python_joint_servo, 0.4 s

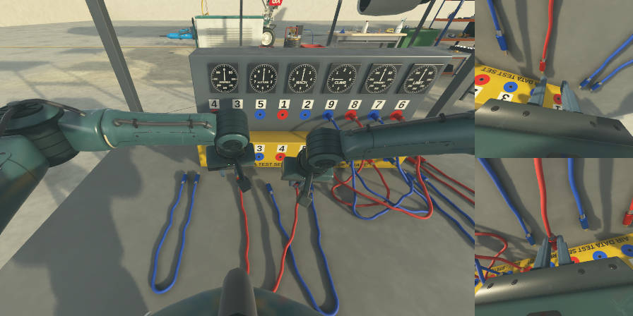R joints 108 42 -119 119 68 -66 89, 474 -170 55, 42 -4 -91, 10 99 1, 14. L joints 93 18 -94 103 67 -88 93, 485 23 87, 42 6 -91, -13 99 0, 28. Torso joints 356. Base. Head 0 40. Camera 114 0 444, 77 0 -64, 0 -100 0
right.servo_j([1.893, 0.734, -2.079, 2.071, 1.181, -1.151, 1.549])
right.gripper.move(0.014)
left.servo_j([1.621, 0.316, -1.644, 1.794, 1.172, -1.529, 1.630])
left.gripper.move(0.028)
torso.move(0.356)
base.move(0.000, 0.000, 0.000)
head.move(0.001, 0.691)

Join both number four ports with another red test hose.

right.servo_j([1.911, 0.875, -2.118, 2.132, 1.146, -1.160, 1.517])
right.gripper.move(0.000)
left.servo_j([1.575, 0.205, -1.672, 1.693, 1.123, -1.513, 1.682])
torso.move(0.361)
head.move(0.000, 0.690)
